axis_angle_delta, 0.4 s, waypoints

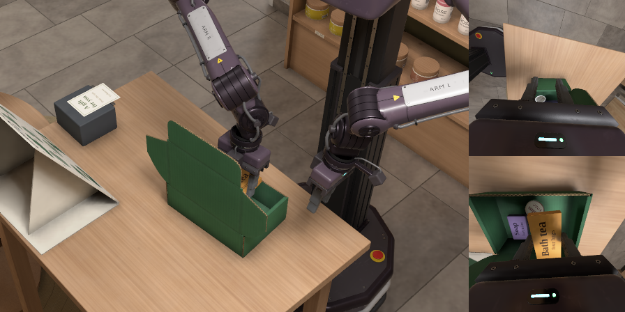R 466 31 119, 13 0 -99, -7 100 0, 55. L 426 217 173, 15 -14 -98, 99 1 15, 36. Base. Camera 1365 726 1385, -55 -43 -72, -64 76 3

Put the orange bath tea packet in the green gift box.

right position: 1.0 2.7 -6.3; rotation: 0.04 -0.10 -0.99 5.0; gripper: 4.6
left position: 0.0 0.0 0.0; rotation: 0.93 -0.32 -0.19 0.1
base: 0.0 0.0 0.0
